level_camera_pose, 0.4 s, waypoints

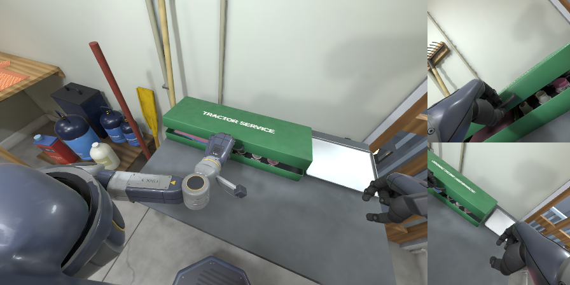R 341 385 140, -10 100 3, 30 0 95, 16, tips 15 25 124, 15 69 125, 6 44 74, -10 40 66, -21 39 60. L 54 483 386, 25 74 63, -29 67 -68, 0, tips 16 -39 124, 21 -51 124, 4 -50 124, -12 -54 121, -28 -51 109. Base. Head 22 50. Camera 588, 0 77 64, 100 0 0
R585596285490600503530500595016t500500500i500500500m500500500r500500500l500500500 L514621346525574563471567432000t500500500i500500500m500500500r500500500l500500500 B500500500 E500500

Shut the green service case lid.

R585596285491600503530500595016m500500499l501500499 L513624345526573563472568432000t501478491i500505498m500501499r500501499l501504499
